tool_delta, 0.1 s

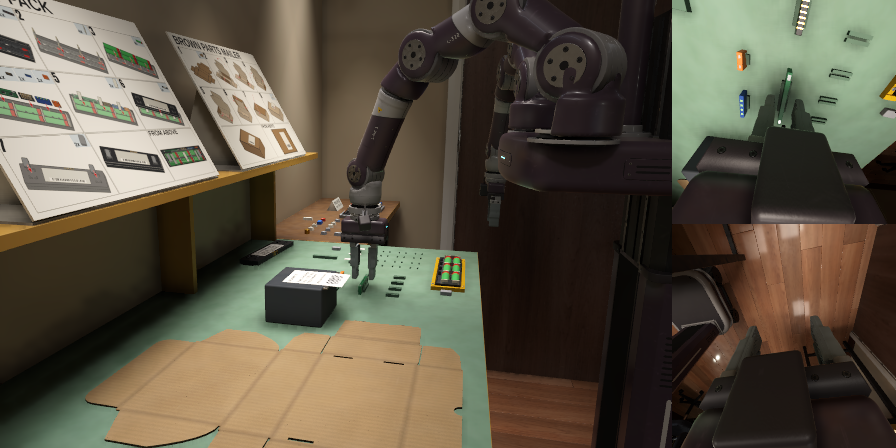R 501 330 1624, 0 100 1, 22 -1 98, 72. L 64 348 1111, 0 100 0, 97 0 -24, 27. Base. Camera 384, 0 21 98, 100 -1 0

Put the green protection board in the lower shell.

R500500500500500500500 L500499508500500500500
